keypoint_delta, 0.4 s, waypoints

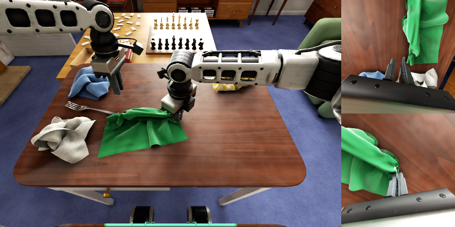R 26 442 304, 0 100 0, 63 0 77, 3. L -172 369 365, 0 99 -15, -17 -14 -97, 16. Base. Head 0 54. Camera 1260, 0 81 58, 100 0 0

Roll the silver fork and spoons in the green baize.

R509500501507500501492500499 L500500500 B500500500 E501501
